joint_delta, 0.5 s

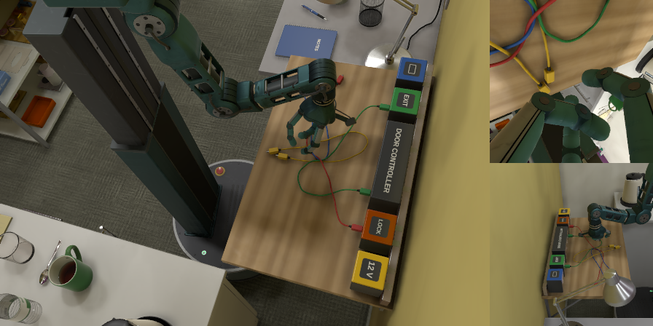R joints -7 7 107 2 -112 134, 355 -31 87, -37 -49 -79, -47 -63 62, 32, tips 0 29 106, 19 11 153, -19 11 153. Torso joints 842. Base. Camera 467 -626 1207, -21 41 -89, 98 15 -16

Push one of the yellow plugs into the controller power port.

R534508471496524634499i500500500m500500500 B500500500
